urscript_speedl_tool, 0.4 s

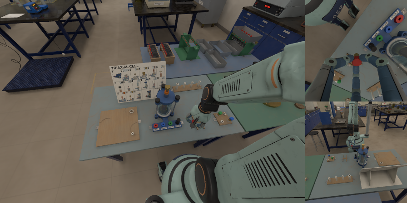R 236 544 236, 1 100 0, -33 0 95, 18, tips 0 -15 146, 15 9 146, -16 9 146. Base. Camera 718, 0 82 57, 100 0 0

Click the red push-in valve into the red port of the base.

speedl(in_tool([0.208, 0.107, 0.001, 0.00, 0.00, 0.00]), a=5)
rq_move(248)
set_thumb([0.000, 0.000, 0.000])
set_index([0.000, 0.000, 0.000])
set_middle([0.000, 0.000, 0.000])
set_base([0.000, 0.000, 0.000])
